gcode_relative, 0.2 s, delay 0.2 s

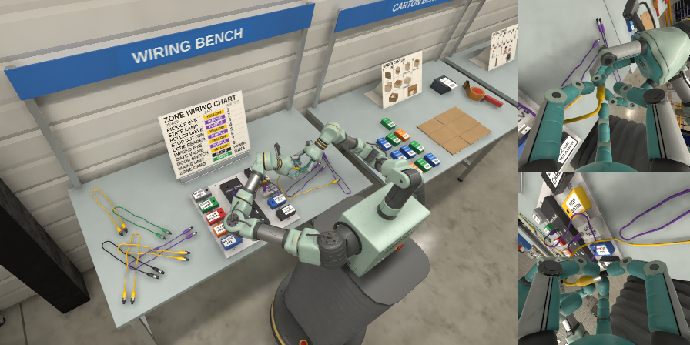R 477 -53 148, 0 64 -77, -87 -38 -32, 13, tips 0 -15 132, 12 7 132, -14 7 131. L 480 -27 185, -6 -80 -60, 1 -60 80, 34, tips 0 25 147, 22 -12 147, -22 -12 146. Base. Camera -163 764 1332, 48 -42 -77, -58 -81 9

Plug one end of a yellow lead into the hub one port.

T1 G91 G1 X0.0 Y0.0 Z0.0 A0.0 B0.0 C0.0 S0.0
